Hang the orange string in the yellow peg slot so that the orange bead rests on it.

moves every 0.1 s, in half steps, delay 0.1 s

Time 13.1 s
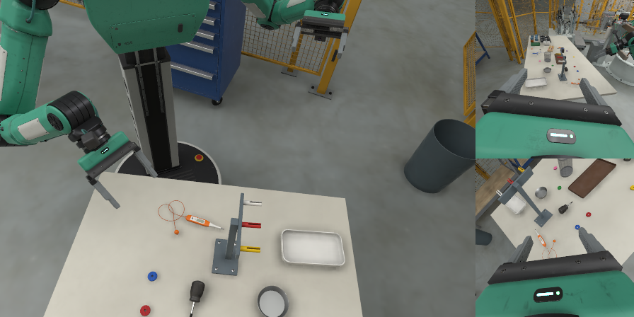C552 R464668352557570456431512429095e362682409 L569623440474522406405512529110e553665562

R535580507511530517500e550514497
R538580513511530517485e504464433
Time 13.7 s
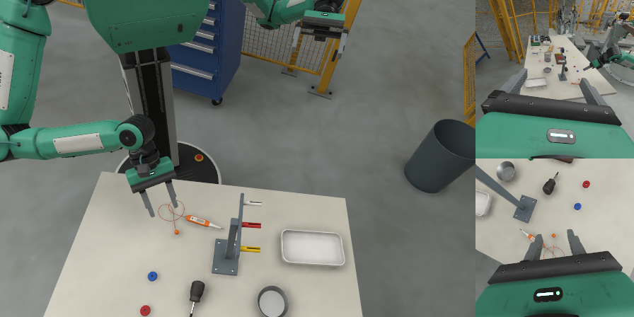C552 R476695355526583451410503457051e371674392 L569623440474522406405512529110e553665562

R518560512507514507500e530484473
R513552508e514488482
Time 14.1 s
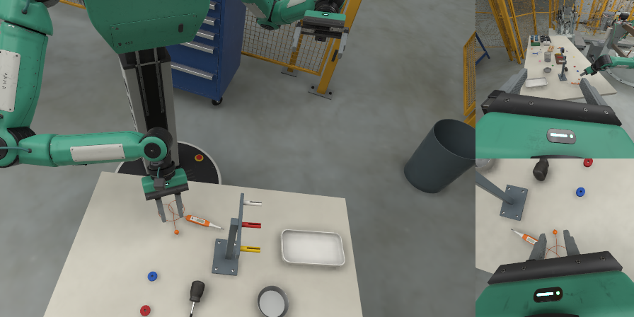C552 R480707357517586453406500465036e377670384 L569623440474521406405512529110e553665562

R500512500e501496496
hold
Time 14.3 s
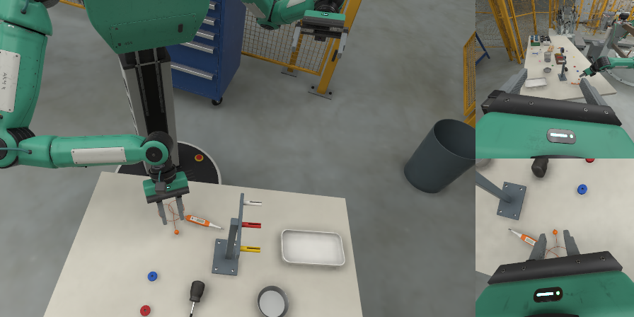C552 R480710356517587453406500465036e377669383 L569623440474522406405512529110e553665562

hold
R498500500
hold
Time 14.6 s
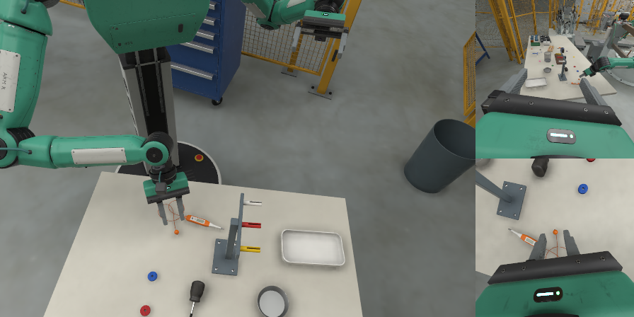C552 R480710356517587453406500465036e377669383 L569623440474521406405512529110e553665562

R500508498
R503520495e505496493
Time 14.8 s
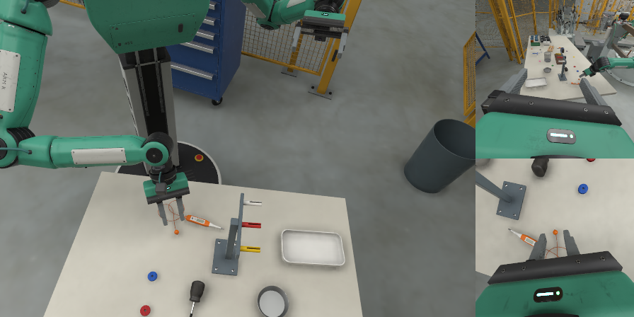C552 R480710356517587453406500465036e377669383 L569623440474521406405512529110e553665562

R505530491e507492491
R504536489e507492491
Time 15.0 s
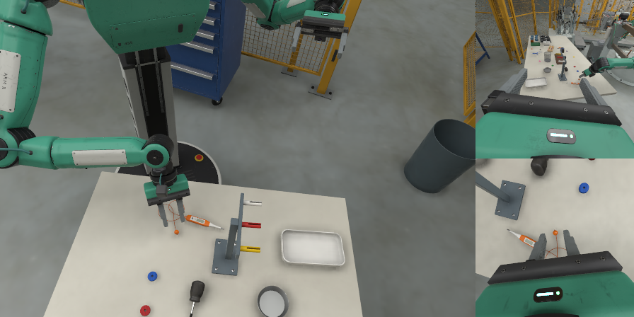C552 R481712356517587453406500465036e378669383 L569623440474521406405512529110e553665562

R505536491e507494493
R503532492e507496493
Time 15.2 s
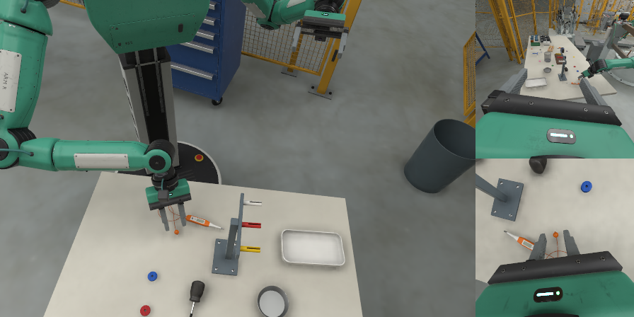C552 R481716354517587453406500465036e378668382 L569623440474521406405512529110e553665562

R501524494e505496495
R499518496e504498497
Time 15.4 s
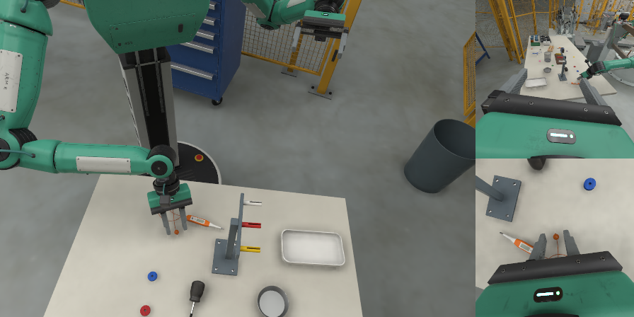C552 R482720353517587453406500465036e379667381 L569623440474521406405512529110e553665562

R498510498e504498497
R498504500e504498497
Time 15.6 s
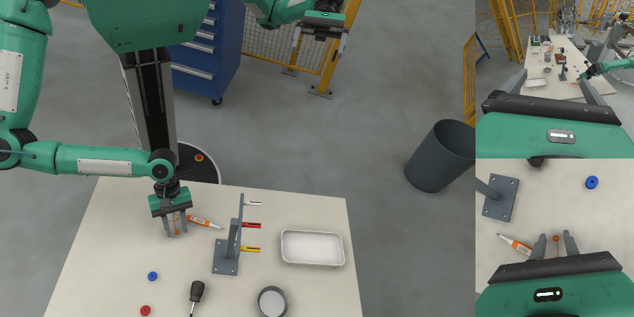C552 R482722353517587453406500465036e379667381 L569623440474521406405512529110e553665562

R498500500
R498500500
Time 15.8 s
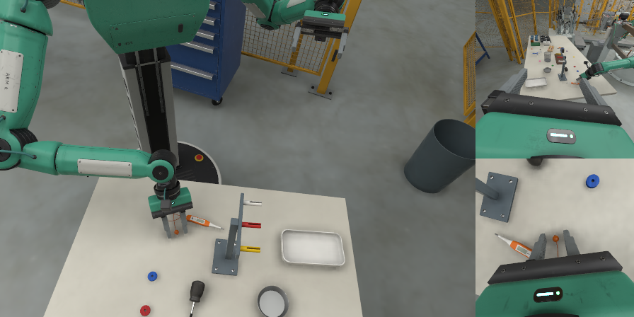C552 R482723352517587453406500465036e379667381 L569623440474521406405512529110e553665562

R498500500500500500472
hold
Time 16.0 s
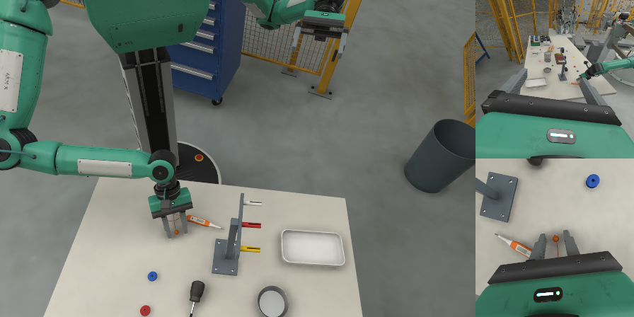C552 R482723352517587453406500465036e379667381 L569623440474521406405512529110e553665562

hold
hold
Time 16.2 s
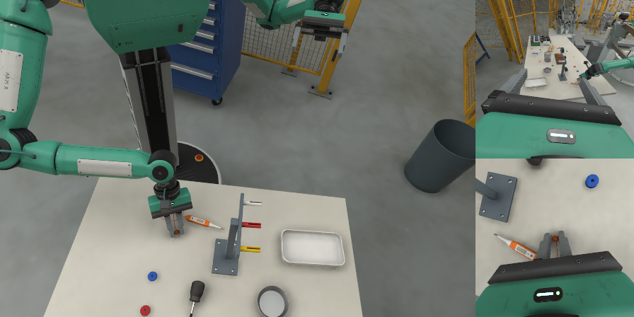C552 R482723352517587453406500465013e379667381 L569623440474521406405512529110e553665562

R498498500
R498486500
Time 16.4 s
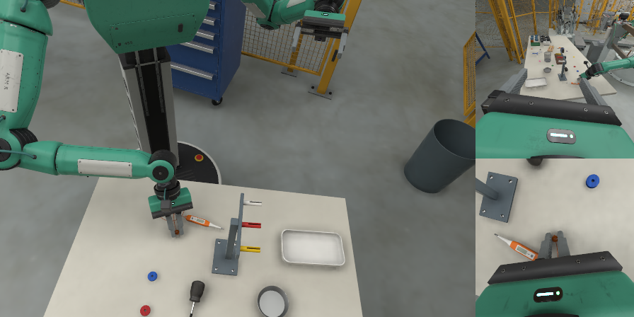C552 R482723352517587453406500465013e380667381 L569623440474521406405512529110e553665562

R498468500
R500450502
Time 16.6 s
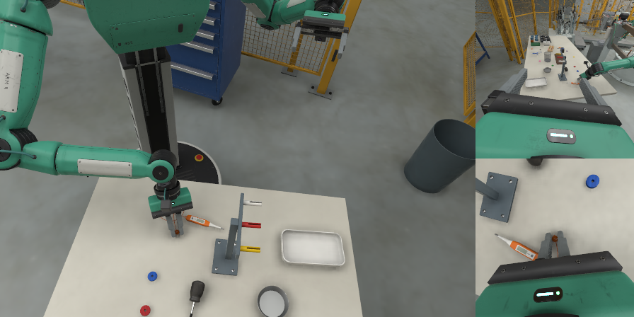C552 R482722352517587453406500465013e379667380 L569623440474521406405512529110e553665562

R500436502
R505420505500498500500
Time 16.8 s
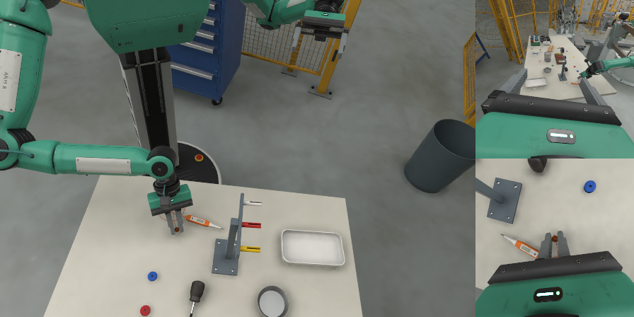C552 R482717352517587453406500465013e379665379 L569623440474521406405512529110e553665562

R507406507500494500500
R511396508500490500500
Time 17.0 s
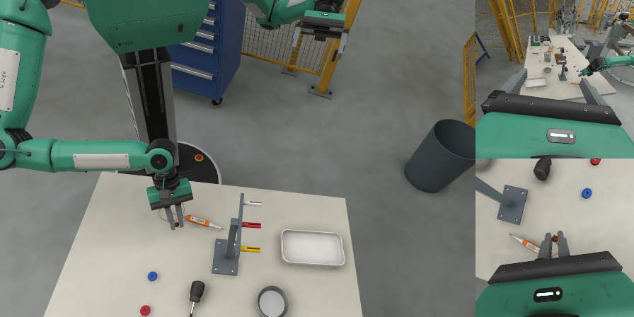C552 R483709353518587453406500465013e380663377 L569623440474521406405512529110e553665562

R514392510498488498500
R516392512498488498500
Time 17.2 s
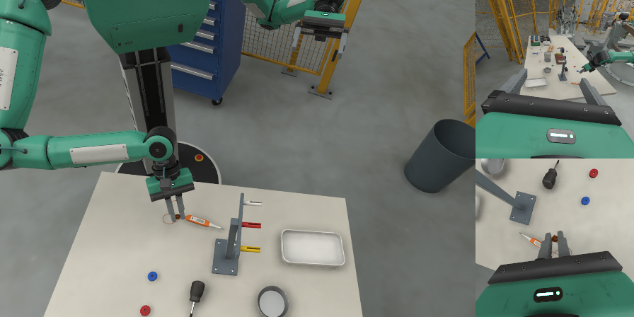C552 R484698354519587454408500461013e381660374 L569623440474521406405512529110e553665562

R516392512500488500500
R518392512500486500500e527454464
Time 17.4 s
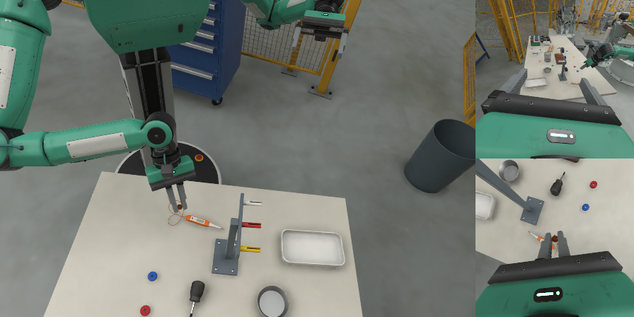C552 R486686355522586454410500457013e382657371 L569623440474521406405512529110e553665562

R518392512500486498500e527450464
R515390508498488498500e524428456
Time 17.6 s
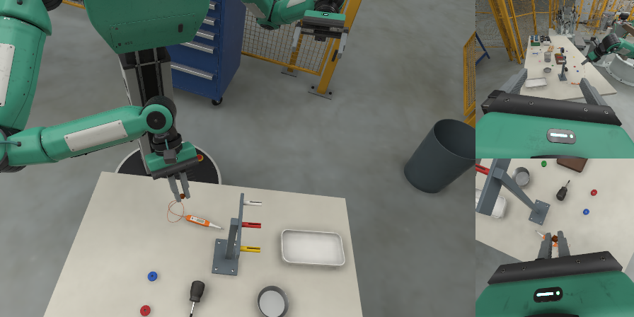C552 R489675356525586455412500452013e386652367 L569623440474521406405512529110e553665562

R515392506498488498500e524424458
R515392504500486498500
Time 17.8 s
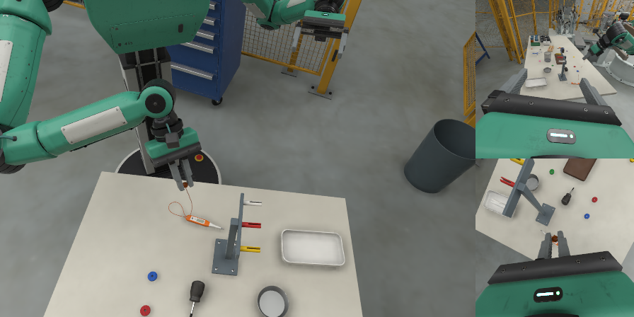C552 R491663357527585456414501448013e388645363 L569623440474521406405512529110e553665562

R517392504500486500500
R519390503500486500500e528418468
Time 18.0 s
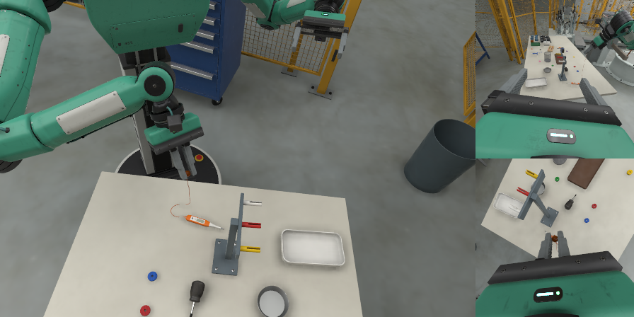C552 R492652357530585457417501444013e391637359 L569623440474521406405512529110e553665562

R519390503500486498500e524408470
R517392504500488498500e519410475
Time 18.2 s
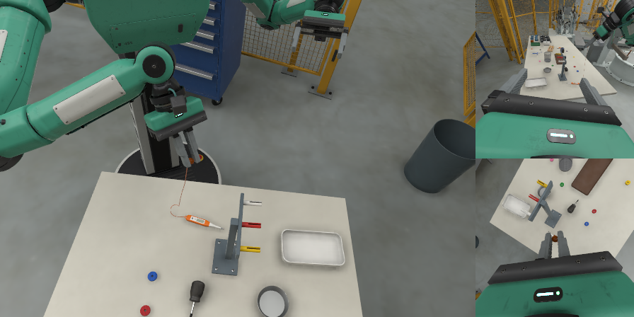C552 R495640357532585458420501440013e395629356 L569623440474521406405512529110e553665562

R519394507500488498500e521408481
R529400516498486498500e532418487
